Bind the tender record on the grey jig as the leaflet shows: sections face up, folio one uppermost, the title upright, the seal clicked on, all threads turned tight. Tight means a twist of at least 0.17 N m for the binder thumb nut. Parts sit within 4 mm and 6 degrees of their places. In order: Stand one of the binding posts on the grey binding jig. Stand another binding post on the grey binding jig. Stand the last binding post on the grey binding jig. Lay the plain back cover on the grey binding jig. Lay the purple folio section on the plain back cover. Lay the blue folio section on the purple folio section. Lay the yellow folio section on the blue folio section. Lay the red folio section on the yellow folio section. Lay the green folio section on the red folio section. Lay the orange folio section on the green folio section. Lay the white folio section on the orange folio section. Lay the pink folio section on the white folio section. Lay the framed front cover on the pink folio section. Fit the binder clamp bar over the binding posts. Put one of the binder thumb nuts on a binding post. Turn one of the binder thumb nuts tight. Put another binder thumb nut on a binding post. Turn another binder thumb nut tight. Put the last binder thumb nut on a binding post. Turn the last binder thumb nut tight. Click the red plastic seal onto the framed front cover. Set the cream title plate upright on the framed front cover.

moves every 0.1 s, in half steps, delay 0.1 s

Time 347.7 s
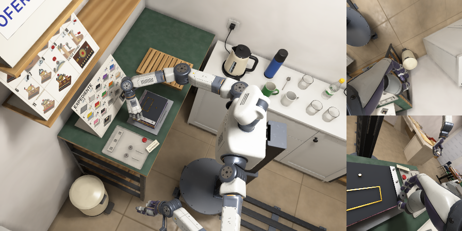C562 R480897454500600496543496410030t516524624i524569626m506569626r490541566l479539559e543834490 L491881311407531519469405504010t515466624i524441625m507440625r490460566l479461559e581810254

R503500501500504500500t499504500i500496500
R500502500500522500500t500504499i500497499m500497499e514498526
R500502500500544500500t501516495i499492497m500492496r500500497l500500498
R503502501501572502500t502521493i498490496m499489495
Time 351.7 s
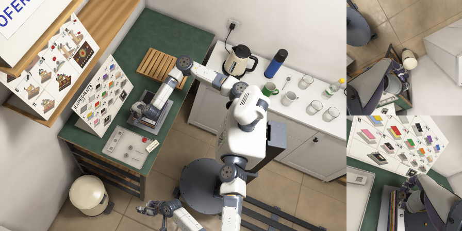C562 R481898453499600504417496556030t515525624i524569625m506569625r490541559l478540553e550823504 L491881311407531519469405504010t515466624i524441625m507440625r490460566l479461559e581810254

R502500504498390501500e557468562
R502500504498402501500r500501503l500500503
R499498503497414499500r500500502
R496498502497428499500r500500502l500500502e505452504 Le499500498
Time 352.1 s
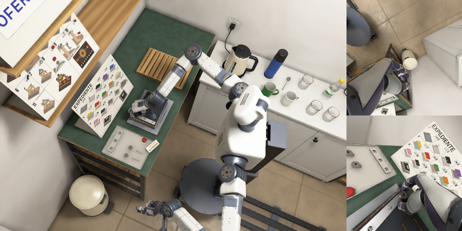C562 R481898454496600503401497489031t515524624i523570625m506570625r490541564l479539557e558818512 L491881311407531519469405504010t515466624i524441625m507440625r490460566l479461559e581811254

R495498503498448501500e490444490
R496498502498460501500
R497498504498464501500e494484494
R496498505500464500500e507524508
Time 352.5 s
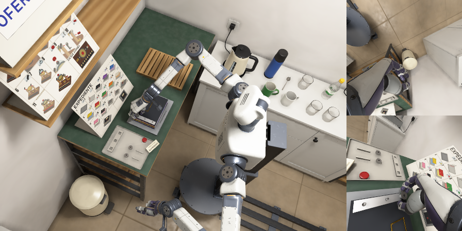C562 R481898454496600500417497445031t515524624i523570625m506570625r490541566l478539559e558807511 L491881311407531519469405504010t515466624i524441625m507440625r490460566l479461559e581811254

R499500503500464500500
R501502502500460500500e517568514
R500500500500448500500e515586508
R498500501500438500500e509590495
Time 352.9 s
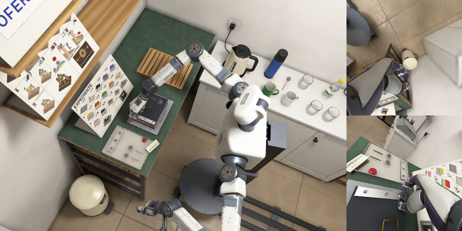C562 R481897454496600499432497427031t515524624i523570625m506570625r490541566l478539559e560816514 L491880311407531519469405504010t515466624i524441625m507440625r490460566l479461559e581810254

R498500501500432500500e492580477
R498502501500420500500
R498502501500404500500
R497500499500400500500
